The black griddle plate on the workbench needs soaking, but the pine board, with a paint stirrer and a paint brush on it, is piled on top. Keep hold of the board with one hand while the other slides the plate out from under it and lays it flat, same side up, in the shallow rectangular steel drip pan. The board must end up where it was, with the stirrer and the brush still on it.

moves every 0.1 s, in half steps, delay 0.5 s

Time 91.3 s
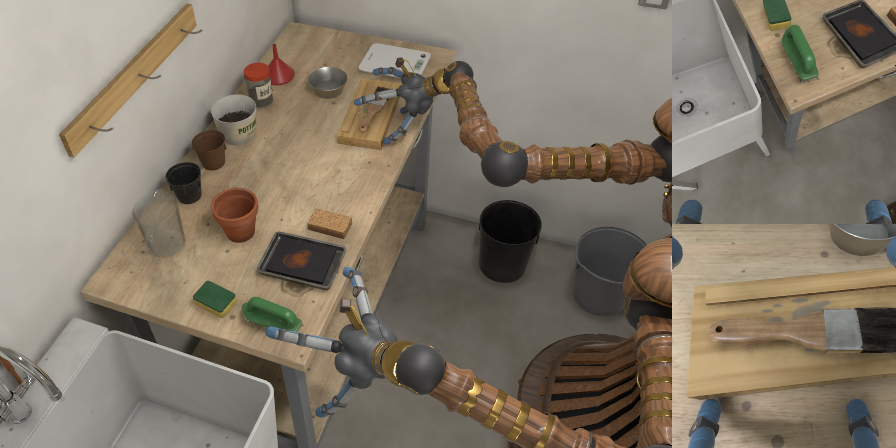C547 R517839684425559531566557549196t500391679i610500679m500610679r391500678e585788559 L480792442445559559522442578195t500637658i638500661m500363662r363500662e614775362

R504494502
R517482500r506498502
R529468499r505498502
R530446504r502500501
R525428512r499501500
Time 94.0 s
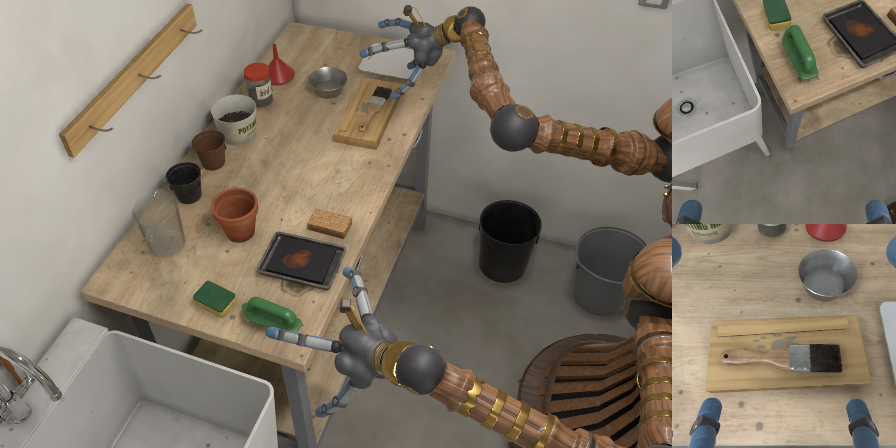C547 R523802691425559530565557550196t500390679i610500679m500610679r391500679e589767567 L480792442445559559522442578195t500637658i638500661m500363662r363500662e614776362

hold
hold
hold
hold
hold
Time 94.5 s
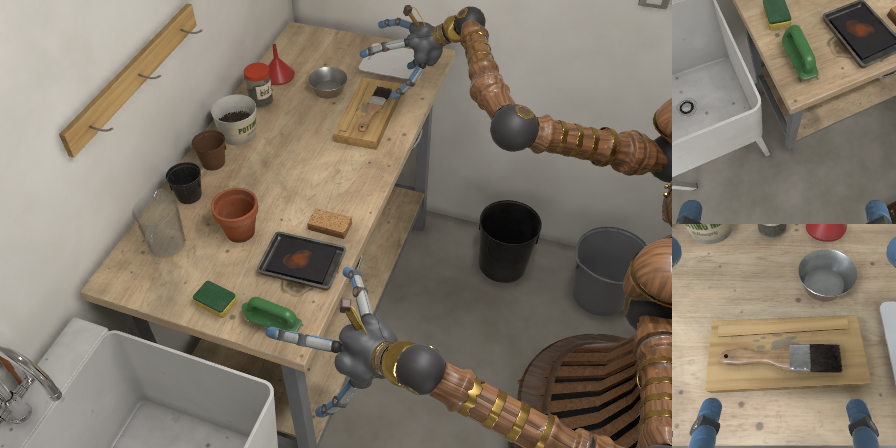C547 R523802691425559530565557550196t500390679i610500679m500610679r391500679e589767567 L480792442445559559522442578195t500637658i638500661m500363662r363500662e614776362

done
